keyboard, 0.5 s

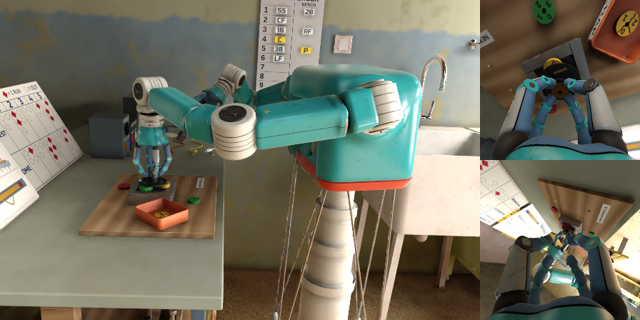R -124 237 1281, -50 57 -65, 76 -7 -65, 35, tips 0 -24 123, 24 0 123, 0 24 123, -24 0 123. L -214 341 1022, 1 100 0, 42 -1 -91, 21, tips 0 17 123, 17 0 123, 0 -18 123, -17 0 123. Base. Camera 431, 1 28 96, 100 -5 0

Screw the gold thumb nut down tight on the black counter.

R> x1 L> f1 w1 e22 x18 thumb 0 -15 -6 index -18 0 -8 middle 0 19 -8 ring 19 0 -9
